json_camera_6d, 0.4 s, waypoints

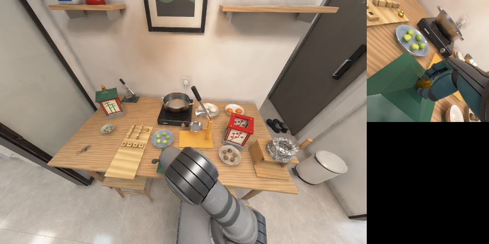R -72 216 754, 0 69 72, 10 -72 69, 19, tips 13 24 104, 20 55 105, 5 56 105. Base. Head 6 46. Camera 788, 0 -70 -72
{"arm": {"position": [-0.072, 0.216, 0.754], "rotation": [-0.995, -0.071, 0.067, 0.098, -0.717, 0.690], "gripper": 0.019, "thumb": [0.013, 0.024, 0.104], "index": [0.020, 0.055, 0.105], "middle": [0.005, 0.056, 0.105]}, "base": [0.000, 0.000, 0.000], "head": [0.100, 0.800]}

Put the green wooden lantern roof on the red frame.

{"arm": {"position": [-0.029, 0.110, 0.633], "rotation": [-0.994, -0.082, 0.077, 0.113, -0.714, 0.691], "gripper": 0.004, "thumb": [0.014, 0.039, 0.100], "index": [0.019, 0.049, 0.103], "middle": [0.005, 0.047, 0.102]}, "base": [0.000, 0.000, 0.000], "head": [0.099, 0.800]}
